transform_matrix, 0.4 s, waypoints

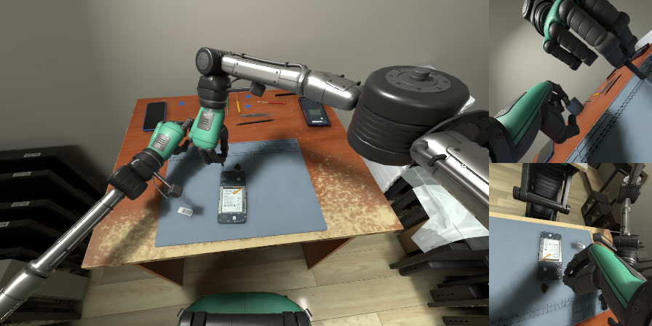R 481 60 844, 10 -17 -98, -88 45 -17, 0, tips 17 37 124, 21 50 122, 4 48 119, -9 33 67, -19 34 62. L 578 161 825, 73 -24 -63, -54 37 -76, 10, tips 17 -29 107, 18 -65 108, 7 -44 74, -10 -41 65, -21 -40 59. Base. Head 0 44. Camera 148 0 1258, 60 0 -80, 0 -100 0
right matrix: -0.471 -0.876 0.101 0.481 -0.876 0.451 -0.172 0.060 0.105 -0.169 -0.980 0.844; gripper: 0.000; thumb: 0.017 0.037 0.124; index: 0.021 0.050 0.122; middle: 0.004 0.048 0.119; ring: -0.009 0.033 0.067; little: -0.019 0.034 0.062
left matrix: -0.416 -0.535 0.735 0.578 -0.898 0.367 -0.242 0.161 -0.140 -0.761 -0.634 0.825; gripper: 0.010; thumb: 0.017 -0.029 0.107; index: 0.018 -0.065 0.108; middle: 0.007 -0.044 0.074; ring: -0.010 -0.041 0.065; little: -0.021 -0.040 0.059
base: 0.000 0.000 0.000
head: 0.003 0.766

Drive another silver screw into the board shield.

right matrix: -0.495 -0.864 0.091 0.481 -0.862 0.475 -0.174 0.061 0.107 -0.164 -0.981 0.844; thumb: 0.016 0.044 0.122; index: 0.020 0.047 0.121; middle: 0.005 0.046 0.118; ring: -0.009 0.032 0.068; little: -0.019 0.033 0.063
left matrix: -0.416 -0.537 0.734 0.578 -0.899 0.367 -0.241 0.161 -0.140 -0.760 -0.635 0.825
head: 0.004 0.766
